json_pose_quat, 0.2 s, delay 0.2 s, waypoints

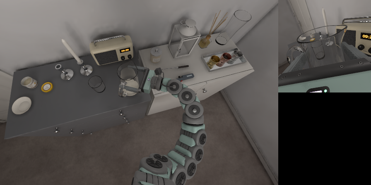R 579 -25 147, 55 82 -18, 83 -56 0, 110. Base. Camera 274 -14 679, 35 -9 -93, -26 -97 0
{"arm": {"position": [0.579, -0.025, 0.147], "rotation": [0.304, -0.678, -0.361, -0.564], "gripper": 0.110}, "base": [0.000, 0.000, 0.000]}

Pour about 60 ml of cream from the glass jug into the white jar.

{"arm": {"position": [0.581, -0.022, 0.146], "rotation": [0.300, -0.680, -0.357, -0.566], "gripper": 0.085}, "base": [0.000, 0.001, 0.000]}
